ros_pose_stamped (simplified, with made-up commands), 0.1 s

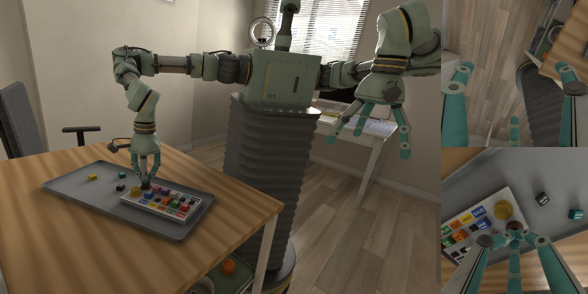R 332 -491 56, 0 -1 -100, -100 -4 0, 0, tips 0 -5 146, 5 3 146, -5 3 146. L 535 29 274, 0 0 -100, 0 -100 0, 142, tips 0 82 147, 71 -41 147, -71 -41 147. Base. Camera 986 -390 419, -92 17 -35, 15 98 10
right_pose: {position: {x: 0.3322, y: -0.4909, z: 0.0561}, orientation: {x: 0.720, y: -0.694, z: 0.003, w: 0.002}}
right_gripper: {position: 0.0000}
right_thumb: {thumb_x: 0.0000, thumb_y: -0.0054, thumb_z: 0.1459}
right_index: {index_x: 0.0046, index_y: 0.0032, index_z: 0.1460}
right_middle: {middle_x: -0.0052, middle_y: 0.0031, middle_z: 0.1457}
left_pose: {position: {x: 0.5352, y: 0.0286, z: 0.2742}, orientation: {x: -1.000, y: -0.002, z: 0.001, w: 0.000}}
left_gripper: {position: 0.1421}
left_thumb: {thumb_x: 0.0000, thumb_y: 0.0820, thumb_z: 0.1466}
left_index: {index_x: 0.0711, index_y: -0.0410, index_z: 0.1465}
left_middle: {middle_x: -0.0711, middle_y: -0.0411, middle_z: 0.1465}
base: {forward: 0.0000, left: 0.0000, turn_left: 0.000}

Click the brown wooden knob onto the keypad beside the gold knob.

right_pose: {position: {x: 0.3259, y: -0.5040, z: 0.0700}, orientation: {x: 0.760, y: -0.650, z: -0.018, w: -0.001}}
right_gripper: {position: 0.0283}
right_thumb: {thumb_x: 0.0000, thumb_y: 0.0081, thumb_z: 0.1329}
right_index: {index_x: -0.0153, index_y: -0.0088, index_z: 0.1249}
right_middle: {middle_x: 0.0143, middle_y: -0.0079, middle_z: 0.1252}
left_pose: {position: {x: 0.5362, y: 0.0271, z: 0.2741}, orientation: {x: -1.000, y: -0.002, z: 0.001, w: 0.000}}
base: {forward: 0.0001, left: 0.0000, turn_left: 0.000}
